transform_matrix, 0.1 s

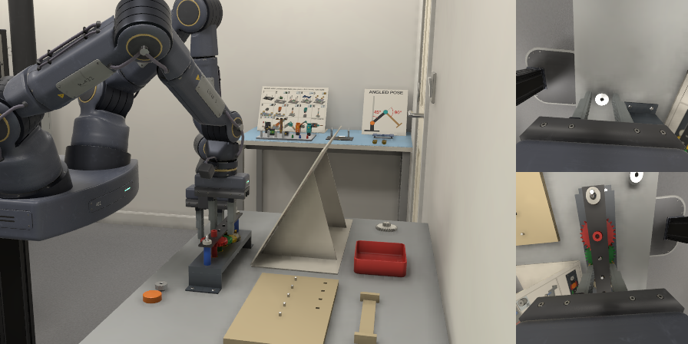R 429 -1 867, 0 0 -100, -100 0 0, 27. L 350 159 796, 0 0 -100, 100 0 0, 38. Base. Camera 782 -1205 1257, -22 95 -21, 97 22 1
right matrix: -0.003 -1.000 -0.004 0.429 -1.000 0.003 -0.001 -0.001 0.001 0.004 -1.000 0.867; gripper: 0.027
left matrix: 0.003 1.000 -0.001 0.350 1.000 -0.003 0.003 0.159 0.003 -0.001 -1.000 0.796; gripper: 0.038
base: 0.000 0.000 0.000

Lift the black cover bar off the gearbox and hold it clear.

right matrix: -0.003 -1.000 -0.003 0.428 -1.000 0.003 -0.001 -0.001 0.001 0.003 -1.000 0.876; gripper: 0.000
